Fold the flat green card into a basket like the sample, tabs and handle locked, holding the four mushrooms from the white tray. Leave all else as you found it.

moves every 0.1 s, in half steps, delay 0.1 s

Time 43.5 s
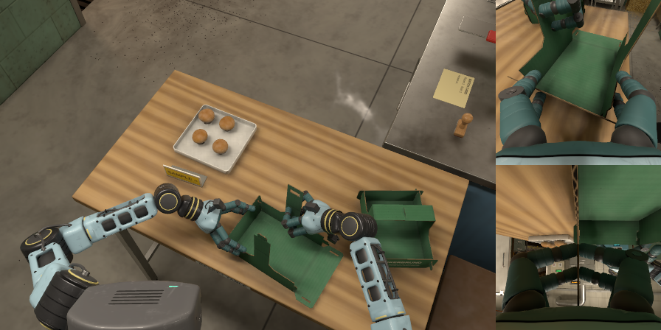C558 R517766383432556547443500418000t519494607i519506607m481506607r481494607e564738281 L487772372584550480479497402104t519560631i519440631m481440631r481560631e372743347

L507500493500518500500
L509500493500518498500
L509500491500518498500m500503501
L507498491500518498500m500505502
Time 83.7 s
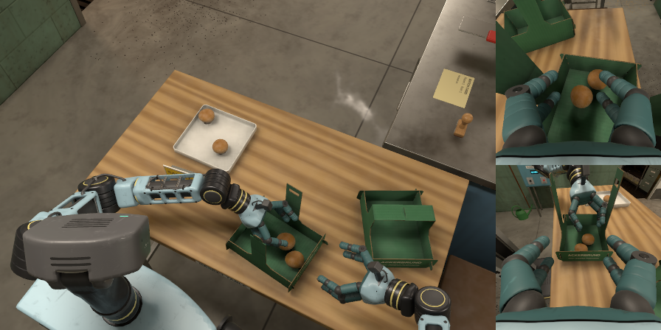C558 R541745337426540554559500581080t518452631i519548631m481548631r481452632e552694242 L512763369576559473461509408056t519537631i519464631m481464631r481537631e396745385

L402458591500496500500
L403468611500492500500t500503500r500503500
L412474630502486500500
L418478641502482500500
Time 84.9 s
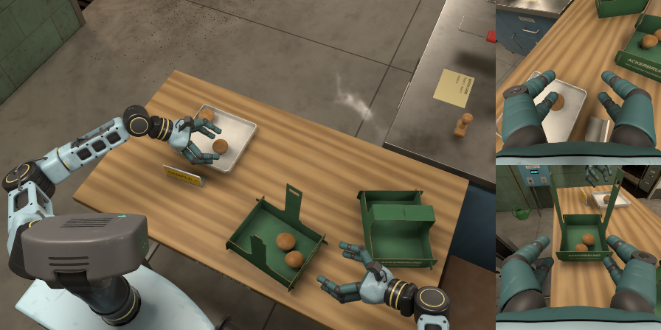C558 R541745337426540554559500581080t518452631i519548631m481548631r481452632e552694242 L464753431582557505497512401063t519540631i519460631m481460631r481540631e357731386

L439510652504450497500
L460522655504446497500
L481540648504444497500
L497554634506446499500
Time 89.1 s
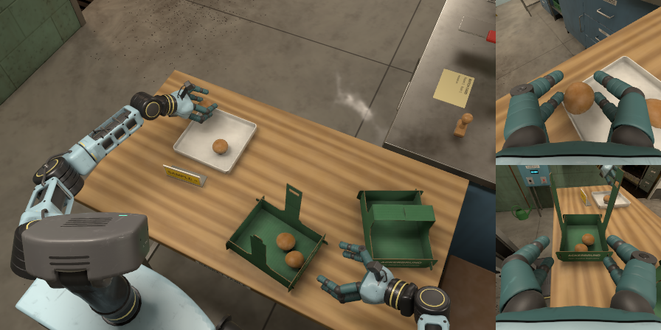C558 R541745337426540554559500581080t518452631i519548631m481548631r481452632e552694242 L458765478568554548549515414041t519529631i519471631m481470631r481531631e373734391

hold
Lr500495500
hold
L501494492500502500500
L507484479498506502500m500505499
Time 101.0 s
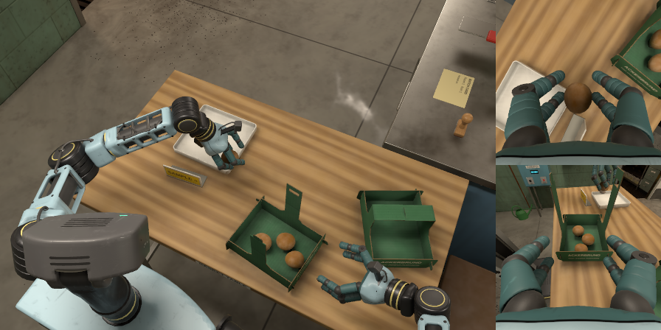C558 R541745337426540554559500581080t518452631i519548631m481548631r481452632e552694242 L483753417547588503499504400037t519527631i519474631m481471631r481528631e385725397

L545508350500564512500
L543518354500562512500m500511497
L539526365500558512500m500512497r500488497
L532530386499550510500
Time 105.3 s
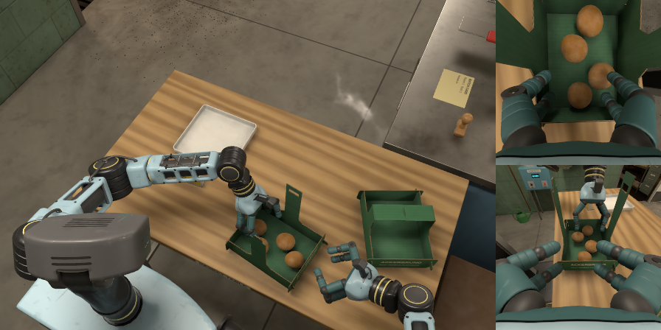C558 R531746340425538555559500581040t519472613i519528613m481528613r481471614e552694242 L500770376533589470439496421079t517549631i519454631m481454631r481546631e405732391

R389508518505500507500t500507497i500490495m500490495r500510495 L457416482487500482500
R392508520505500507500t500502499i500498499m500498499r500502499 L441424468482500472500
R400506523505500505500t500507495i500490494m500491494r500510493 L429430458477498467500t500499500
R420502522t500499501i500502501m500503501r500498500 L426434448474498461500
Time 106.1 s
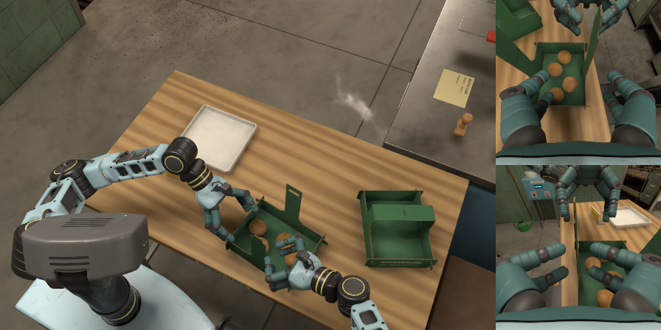C558 R503748347423531556559500581029t519477609i519522609m481522609r481478609e555700246 L483744365559567455440499420080t518548631i519452631m481452631r481548631e380736391

L471438413472498460500
L481442414474498463500
L496450416477498469500
L510462428485500478500
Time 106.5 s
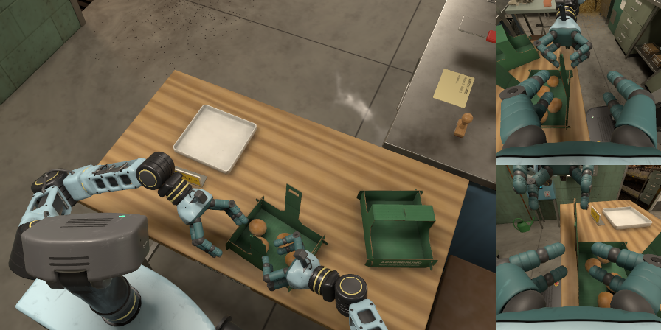C558 R502748347423531556559500581030t519477609i519523609m481523609r481477609e555701247 L479734351572545447441500419080t518548631i519452631m481452631r481548631e369740386

L520478444
L519488465
L511496480
hold
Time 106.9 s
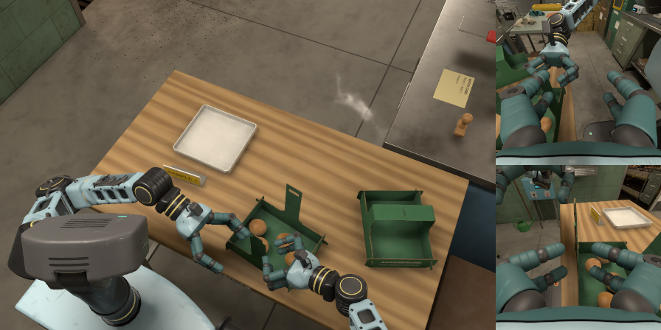C558 R502748347423531556559500581030t519477609i519523609m481523609r481477609e555701247 L481729341576535445441500419080t518548631i519452631m481452631r481548631e372744384

hold
hold
hold
hold
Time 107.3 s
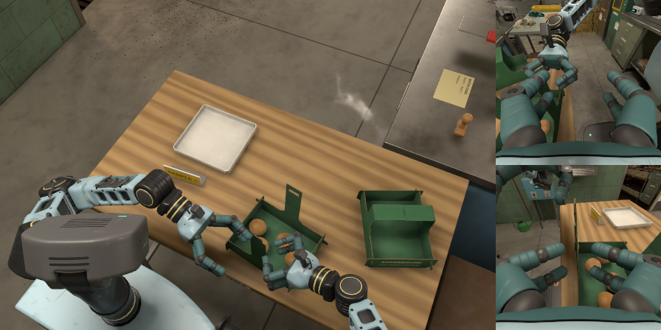C558 R502748347423531556559500581030t519477609i519523609m481523609r481477609e555701247 L482729340576534445441500419080t518548631i519452631m481452631r481548631e373744384

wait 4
R489504506t500505500i500495500m500495500r500505500 L506498497
R478506513 L513498492
R466510519t500505500i500495500m500495500r500505500 L521500489
R463512522t500505500i500495500m500495500r500505500 L525500488
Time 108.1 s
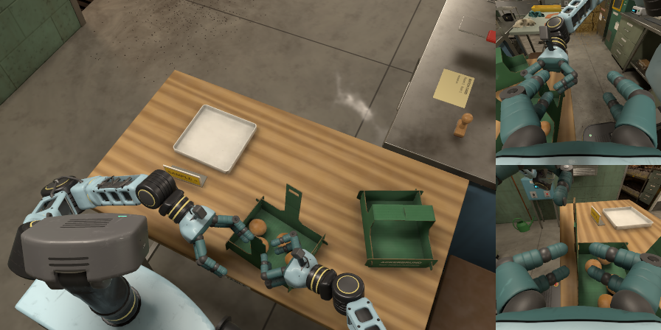C558 R500749349423531556559500581023t519481609i519519609m481519609r481481609e555702248 L483729339576534445441500419080t518548631i519452631m481452631r481548631e374744384

R465512521t500505500i500495500m500495500r500505500 L519500491
R468510519t500505500i500495500m500495500r500505500 L513498492
Rt500505500i500495500m500495500r500505500
Rt500505500i500495500m500495500r500505500
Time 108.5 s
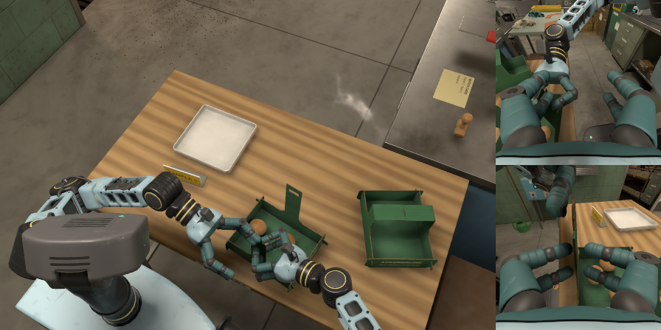C558 R495751352423531556559500581012t519486609i519514609m481514609r481486609e557707252 L487729338576534444441500419080t518548631i519452631m481452631r481548631e379745384

R494500501t500505500i500495500m500495500r500505500 L498500500
Rt500505500i500495500m500495500r500505500
Rt500505500i500495500m500495500r500505500 L503500506
Rt500504500i500495500m500495500r500505500 L506498511
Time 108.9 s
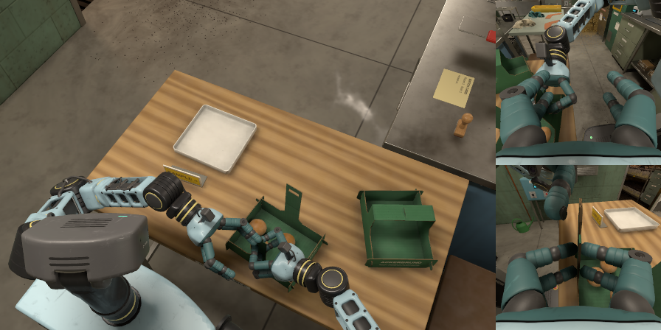C558 R494751353423531556559500581000t519492609i519509609m481509609r481491609e557708253 L487729338576534445441500419080t518548631i519452631m481452631r481548631e379745384

Rt500502498i500497497m500497497r500503497 L509496517
Rt500506494i500490491m500491492r500510491 L509496517
Rt500510490i500484484m500485485r500516484 L510498515
Rt500511489i500483483m500484484r500517483 L510500515
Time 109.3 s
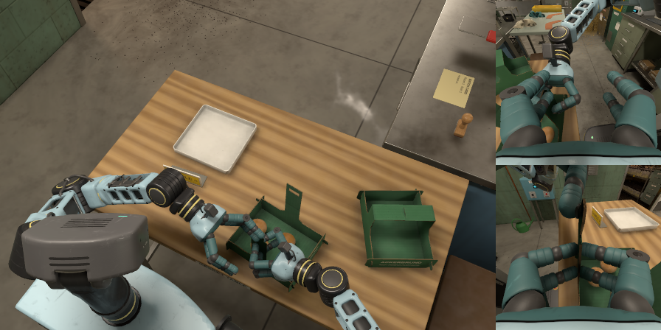C558 R494751353423531556559500581000t519494608i519507608m481506608r481493608e557708253 L489728341576534444441500419080t518548631i519452631m481453631r481548631e381745385

Rt500510491i500484485m500485486r500516485 L508504515
Rt500509492r500515486 L508508513m500496500
Rt500509493 L506512511
L503514508m500494499
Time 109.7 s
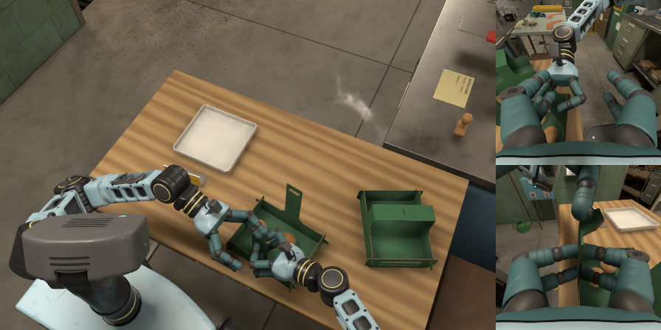C558 R494751353423531556559500581000t519495607i519507607m481506607r481494607e557708253 L491729343576534444441500419080t518548631i519452631m481456631r481548631e382745385

L503518506m500493499
L500520502
L496520499
L493516495
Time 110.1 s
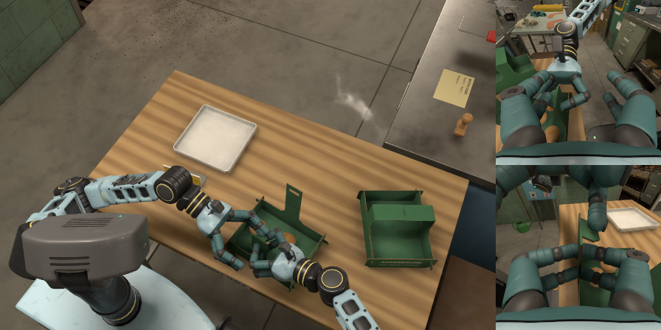C558 R494751353423531556559500581000t519495607i519507607m481506607r481494607e557708253 L492732344576534445441500419080t518548631i519452631m481450631r481548631e381746384

L495512495
Rt500507494i500488489m500489490r500512490 Lm500501500
Rt500502498i500495497m500496497r500504497 L503502504
Rt500499500i500501500m500501500r500499500 L508498513m500503501
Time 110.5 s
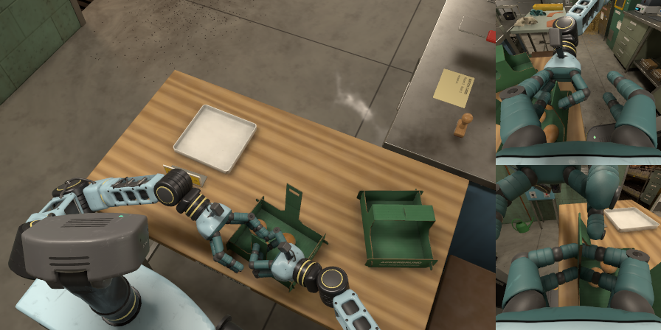C558 R494751353423531556559500581000t519495607i519507607m481506607r481494607e557708253 L491734344576534445441500419080t518548631i519452631m481448630r481548631e380746383

Rt500497500i500503500m500503500r500497500 L511486519m500503501
R500498498t500495500i500505500m500505500r500495500 L511472517m500503501
R507496491t500486500i500517500m500517500r500483500 L503458506
R520492483t500473508i500529510m500528509r500470509 L493452493
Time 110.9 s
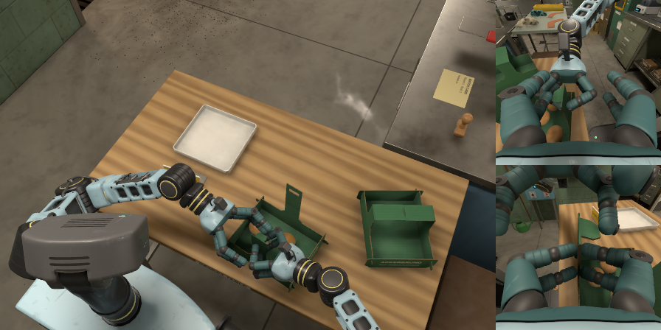C558 R494751353423531556559500581004t519490608i519510608m481510608r481490608e557708253 L493732346576535444441500419080t518548631i519452631m481451631r481548631e382746385

R538484470t500469519i500532522m500537523r500463523 L483458478
R553476460t500471521m500528521r500472521 L475468467
R566472464t500483515i500513513r500484514 L470482460
R572472481500500498500i500508506 L467492456
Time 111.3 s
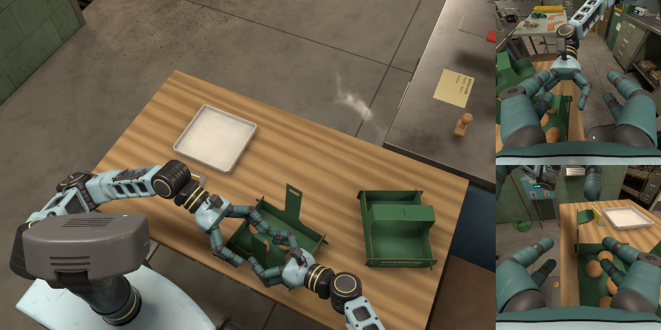C558 R501748348424531556559500580070t519456627i519542627m481544628r481455628e556702248 L491725343576535445441500419080t518548631i519452631m481452631r481548631e384743386

R581474529497500496500m500502502 L472498464
R590478576495500495500 L480502477
R597478611493500493500 L488512488500502502500
R599480625493500491500e531564603 L491526495503502504500
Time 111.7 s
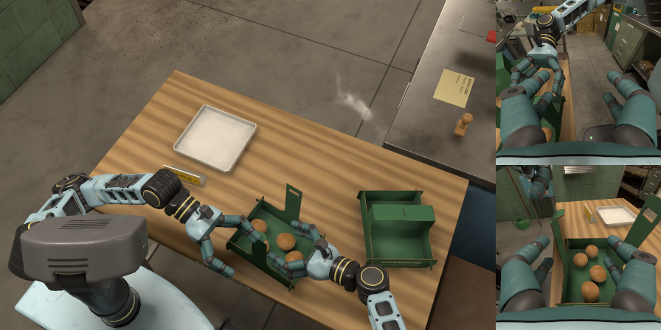C558 R515744353424534555559500581079t519452631i519548631m481548631r481452631e556701248 L487725338576535445441500419080t518548631i519452631m481452631r481548631e381744386

R597478627495502491500e525552618 L492540497505502507500
R595478628494502489500 L489548496507500509500
R589478624494502489500 L489552496507500509500
R574478621494502489500 L491552495507500509500
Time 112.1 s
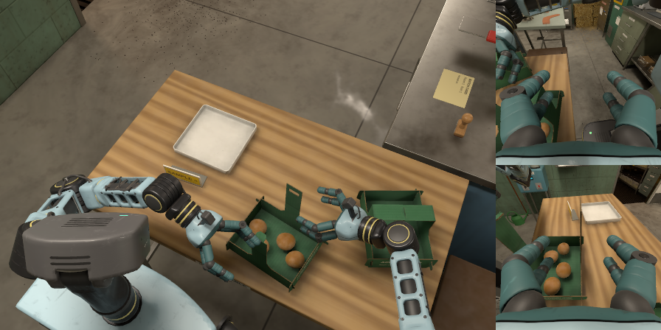C558 R533741374425539554558500581080t519452631i519548631m481548631r481452631e560711266 L486732337574539446441500419080t518548631i519452631m481452631r481548631e379744385

R527484601 L493540497505500507500
R477490578497504494500 L494524499503500506500
R442496557
R433498540
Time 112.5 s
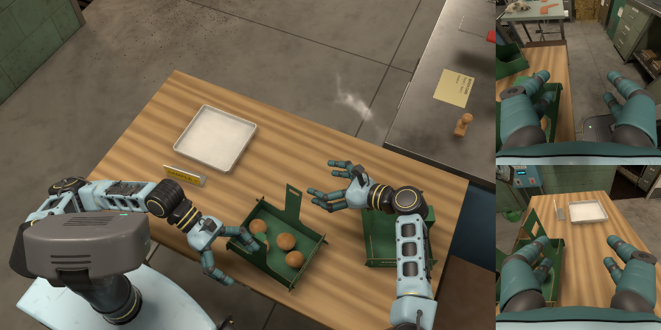C558 R537739390427543553559500581080t519452631i519548631m481548631r481452631e560715285 L485738337573543447441500419080t518548631i519452631m481452631r481548631e378745384

R451498525e497496523
R473498512e500494512
Re499498508 L500500500
hold
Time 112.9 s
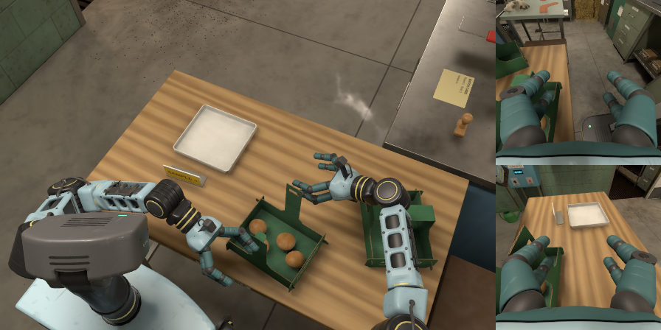C558 R530739395428544553560500580080t519452631i519548631m481548631r481452631e560714289 L485738337572544447441500419080t518548631i519452631m481452631r481548631e377745384

hold
hold
hold
R493500495500498500500 L502500502
R490502489 L507500507
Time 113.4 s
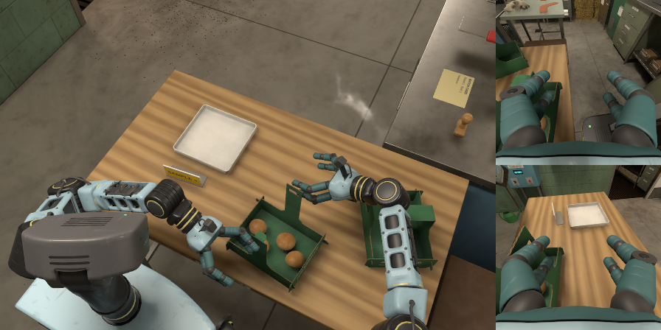C558 R530739395428544554560500580080t519452631i519548631m481548631r481452631e559715289 L485738337572544447441500419080t518548631i519452631m481452631r481548631e377745384

R485504482 L512498512500498500500
R480504477500498500500 L514498516
R476504471 L515498518
R473504466 L513498520
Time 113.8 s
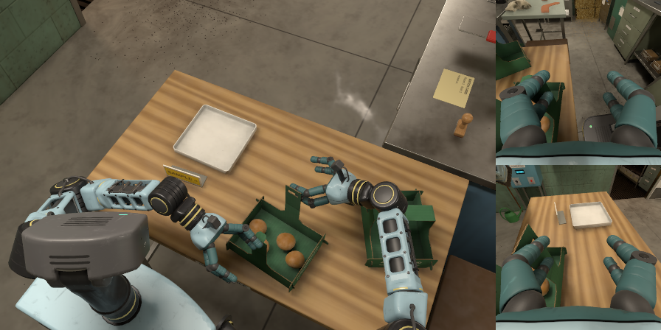C558 R528740392427544553559500581080t519452631i519548631m481548631r481452631e560715287 L488738339573544447441500419080t518548631i519452631m481452631r481548631e379745384

R470510462 L513500522
R470516460 L514502524
R472524462 L516506524
R475532465r500498500 L516508526m500499499
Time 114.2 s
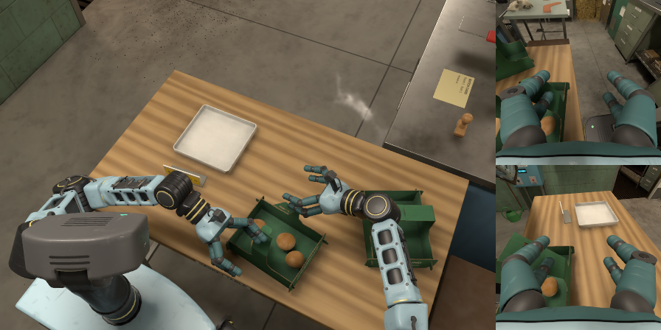C558 R523742386427544553559500581080t519452631i519548631m481548631r481453631e560715281 L490739343573544447441500419080t518548631i519452631m481453632r481548631e381744385

R480538473 L516512524
R485542478 L516516524
R488542486 L516522524
R493538491 L513526522m500498500
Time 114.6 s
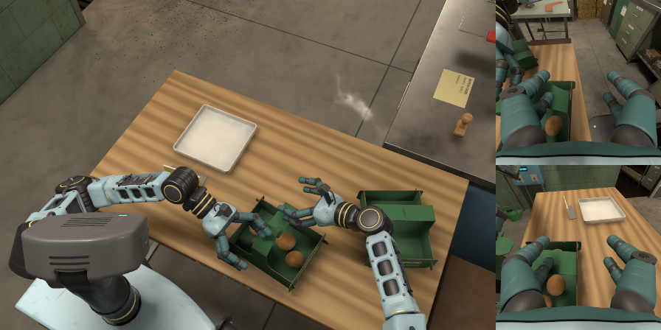C558 R520748382427544553559500581080t519452631i519548631m481548631r481452631e560716277 L493741347573544447441500419080t518548631i519452631m481453631r481548631e382745385

R495528497r500498499 L511532519
R498516498 L508536515m500498500
L505534509m500498500
R498502498 L503532508m500498500
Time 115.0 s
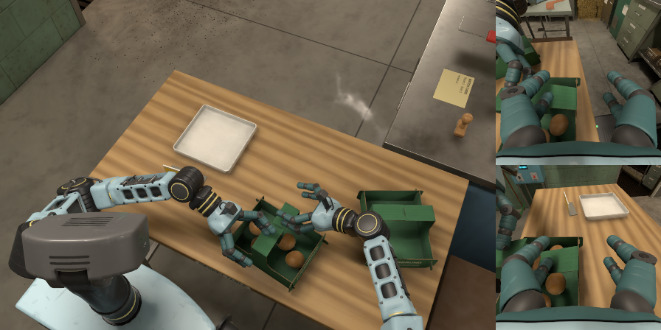C558 R520753381427544552558500581080t519452631i519548631m481548631r481451631e560718276 L496746351573544447441500419080t518548631i519452631m481452631r481548631e383746384

L501526504
L500520502
Rr500500501
R496496499r500501501 L498502500
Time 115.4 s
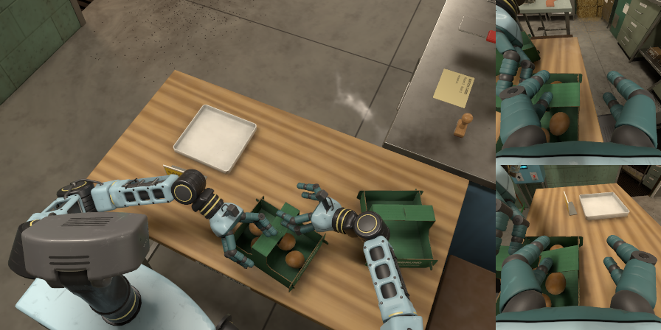C558 R520753381427544552558500581080t519452631i519548631m481548631r481451630e560718276 L496751351573544447441500419080t518548631i519452631m481451631r481548631e382747383

R496492499 L498494498
R498488498e503490504 L498488498
R498486498r500501500 L498486498
R498486500 L498486498m500501500
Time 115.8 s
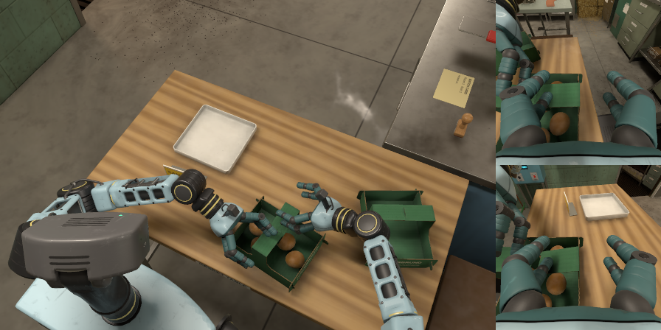C558 R520752381427544552558500581080t519452631i519548631m481548631r481451631e560717276 L496750351573544447441500419080t518548631i519452631m481451631r481548631e383747383

R498486500
R498486500
R498486500
R500486500
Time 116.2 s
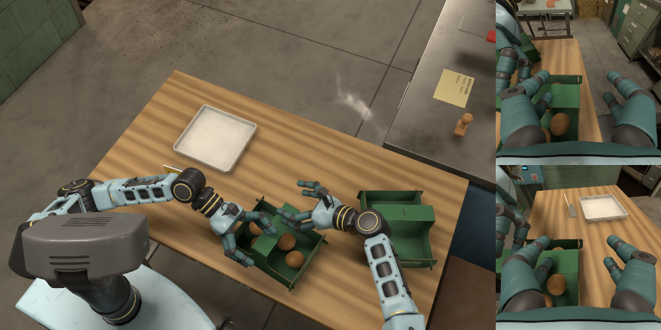C558 R520750381427544552558500581080t519452631i519548631m481548631r481451631e560716276 L496749351573544447441500419080t518548631i519452631m481451631r481548631e383747383

R500488500
R500490500
hold
hold
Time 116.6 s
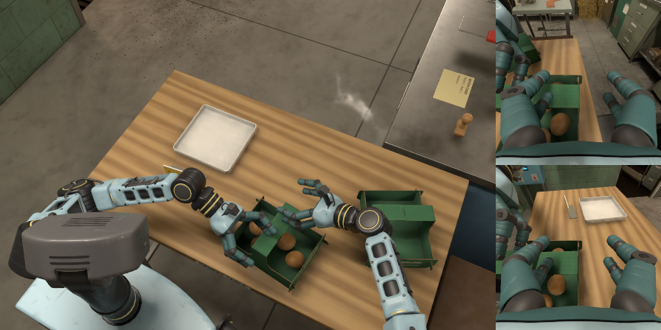C558 R520748381427544552558500581080t519452631i519548631m481548631r481452631e560715276 L496749351573544447441500419080t518548631i519452631m481451631r481548631e383747383

hold
R498488498 L494490499
R501478494 L492480501
R508464485 L485464510
R514456472500500498500 L477456522
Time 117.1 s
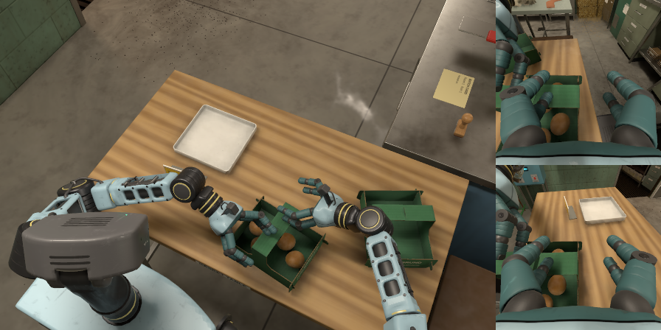C558 R520747381427544552558500581080t519452631i519548631m481548631r481452631e561715276 L496747352573544447441500419080t518548631i519452631m481451631r481548631e383746384

R525458448497500496500 L462456544502500502500
R533466424497500496500 L447464566505500505500
R540474401495500495500 L434472586505500507500
R544480388495500495500 L427476596505500507500
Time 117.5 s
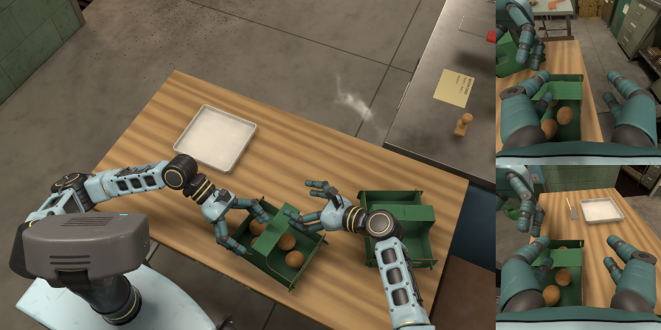C558 R524740374428545552559500581080t519452631i519548631m481548631r481452631e561711268 L491741358572545448442500419080t518548631i519452631m481451631r481548631e379743386

R548482384495498495500 L426480600505500507500
R547486382495498495500 L426482602505500507500
R548484384495498495500 L431484595505502507500
R544486388495498495500 L439484584
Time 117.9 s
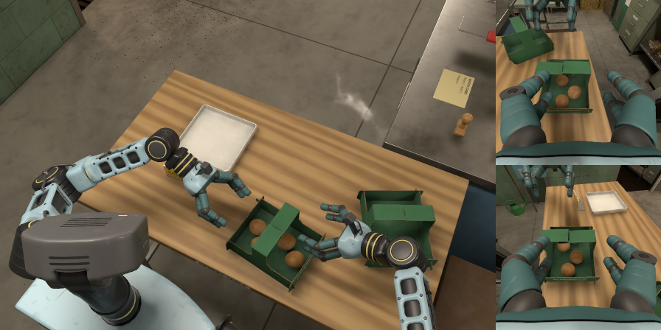C558 R532737355430549552559500581080t519452631i519548631m481548631r481452631e557702252 L479737375570550449442500419080t518548631i519452631m481451631r481548631e370737388

R537488406495498495500e464464434 L456488559503500504500
R528490427e474480457 L473494534
R516494457 L486498516502500502500
hold
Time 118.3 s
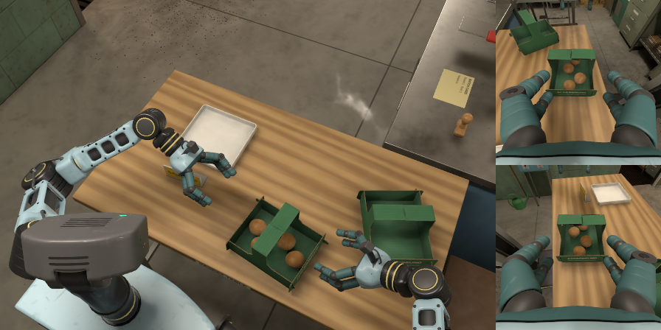C558 R539736339431552550559500581080t519452631i519548631m481548631r481452631e551695240 L471735386569552450442500419080t518548631i519452631m481451631r481548631e366734388

hold
hold
hold
hold
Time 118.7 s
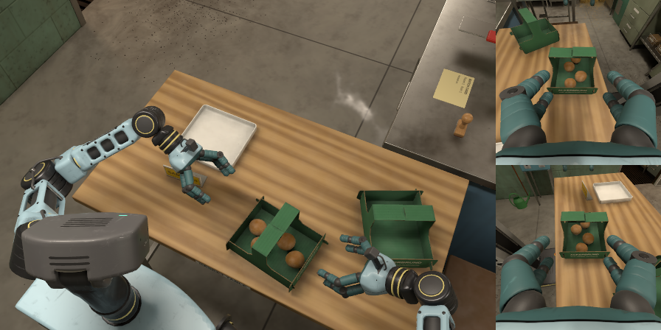C558 R540735337431553550559500581080t519452631i519548631m481548631r481452631e550695239 L471735387569553450441500419080t518548631i519452631m481451631r481548631e366733388

hold
hold
hold
hold
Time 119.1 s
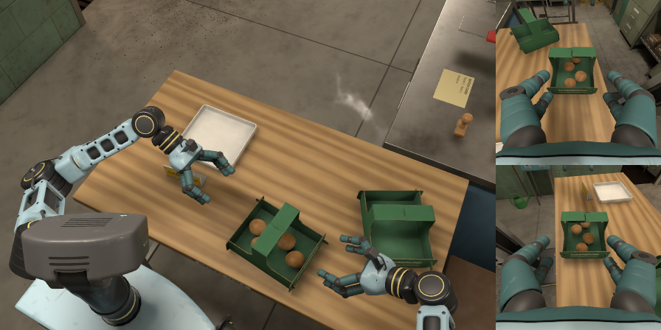C558 R540735337431553550558500581080t519452631i519548631m481548631r481452631e550695239 L471735387569553450441500419080t518548631i519452631m481451631r481548631e366733388

hold
hold
hold
hold
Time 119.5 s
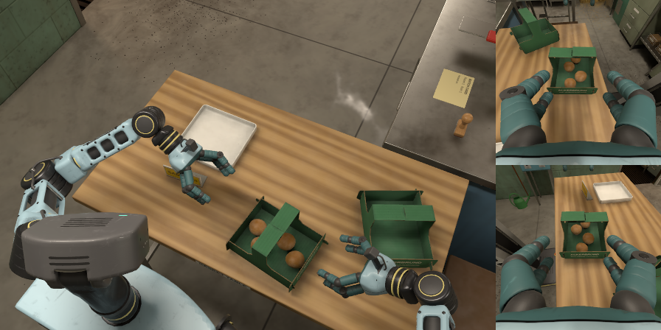C558 R540735337431553550558500581080t519452631i519548631m481548631r481452631e550695239 L471735387569553450441500419080t518548631i519452631m481451631r481548631e366733388

done
